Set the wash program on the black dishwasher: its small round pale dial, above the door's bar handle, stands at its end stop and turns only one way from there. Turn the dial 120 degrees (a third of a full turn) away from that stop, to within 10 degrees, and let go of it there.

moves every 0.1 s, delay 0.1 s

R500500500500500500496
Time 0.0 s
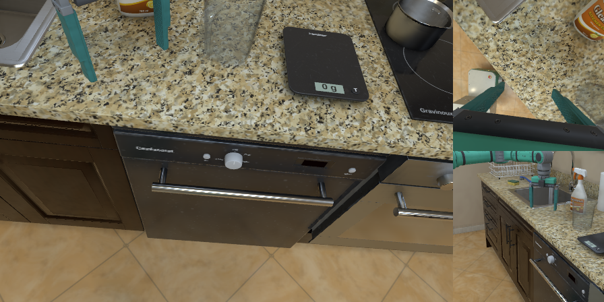C557 R469590351500600500573500568128e376525323

R502499496502501501500
R505498490505502502493
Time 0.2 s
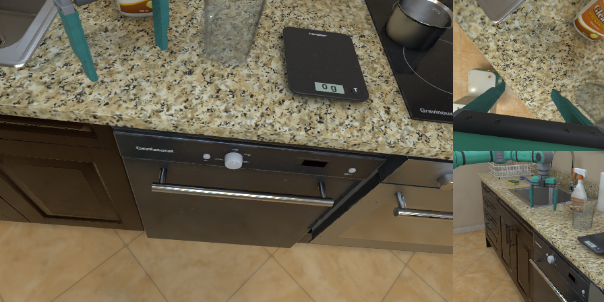C557 R469590351500600500573500568124e376525323

R509498483508504503500
R512498477510505504491
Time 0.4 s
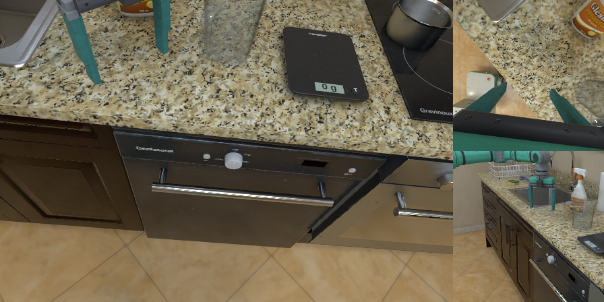C557 R470590348498600505575498566117e377524323

R515500473512506505500e518486502
R517502471514507506491e524485503
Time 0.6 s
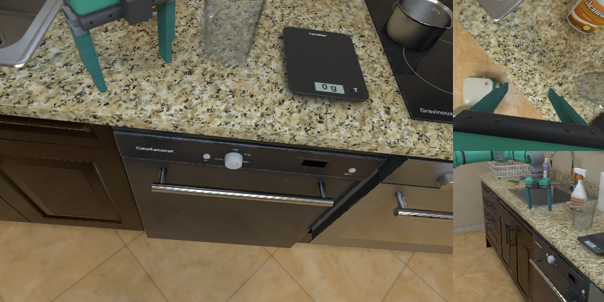C557 R473590342495599514578495563108e379522323

R517505471515507506500e530488503
R518508472515507506492e535491502
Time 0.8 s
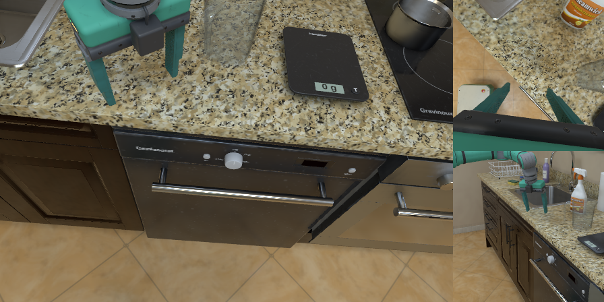C557 R477590336492596526581491557099e385519324

R518510474514507506500e540494501
R519512476514507506491e544497500
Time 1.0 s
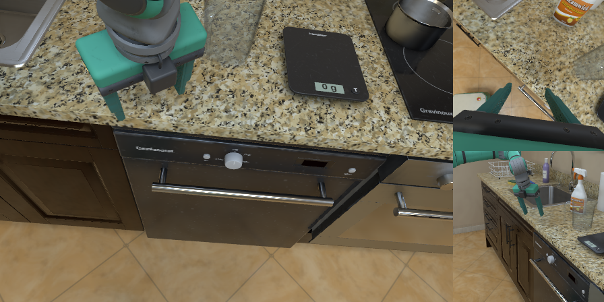C557 R481593330489592537585489552091e392517324

R519515478515507506500e548501498
R519517480515507506491e550504495
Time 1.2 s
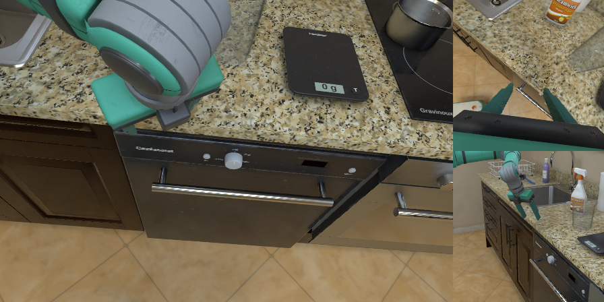C557 R485596324488587548588487546082e402516324

R518518482514507506500e551507493
R519519484514507506495e551510490
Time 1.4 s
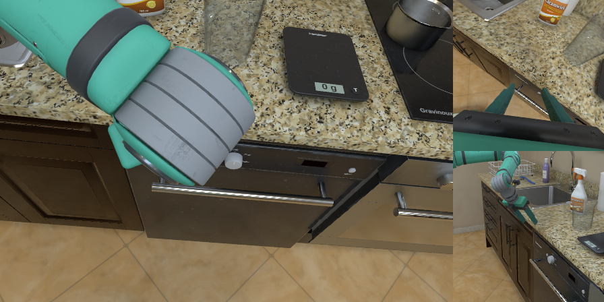C557 R489600320487580559591486539073e413517323

R519521487515507506500e551513487
R519523489515507505500e550516485
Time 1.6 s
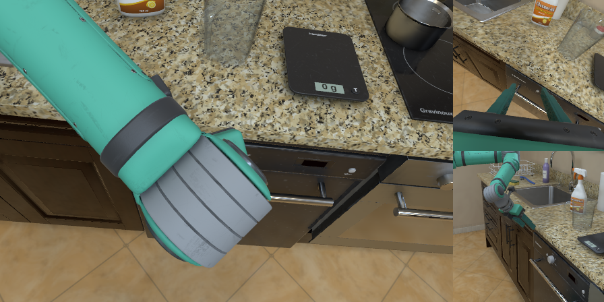C557 R494604317487572568594486533068e425519321

R519524492515507505500e547518483
R519525496514507506500e544520481
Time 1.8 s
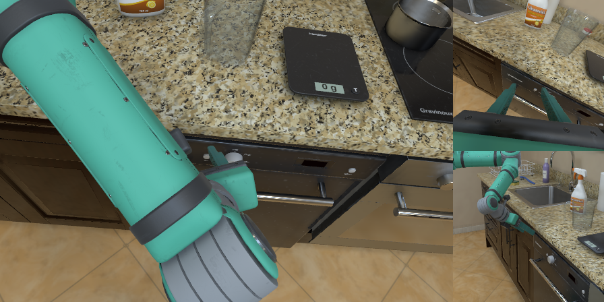C557 R498609315488563577596487526068e436523317

R519525499514507506500e540522479
R518525502515507506500e537523478
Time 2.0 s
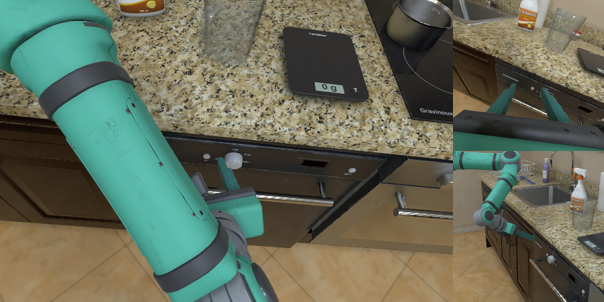C557 R503617314490551585598490518068e450530310

R518526505515508506500e534524477
R518527509515508506500e530525477
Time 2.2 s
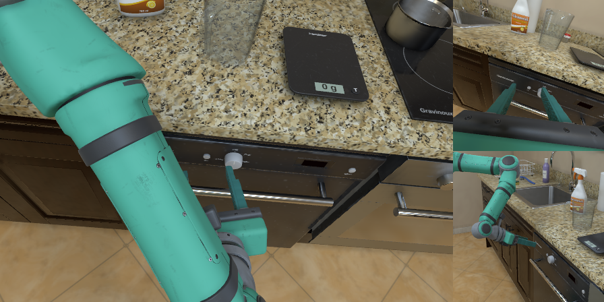C557 R506621315492543590599492513068e455532308

R517525512514507505500e525524478
R515522514512506504500e519522481
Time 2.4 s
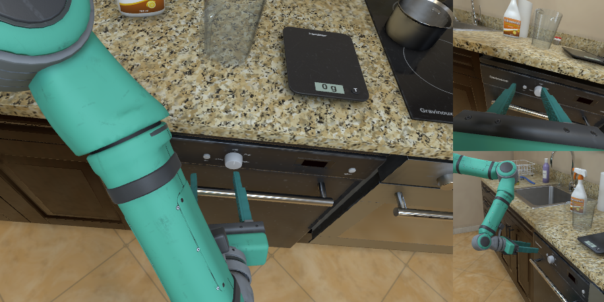C557 R510627317495531595600495507068e462538302

R511518513509505504500e513518485
R508514511507504503500e505517491
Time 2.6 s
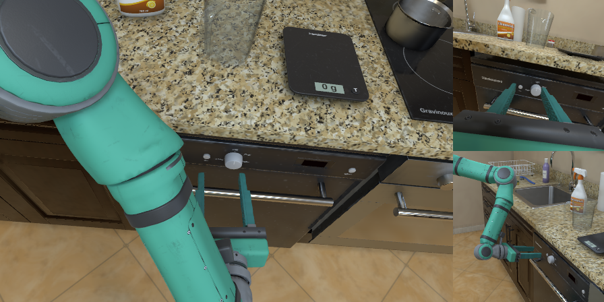C557 R514631320498523597600498502068e466543298

R505508508504503502500e499514497
hold
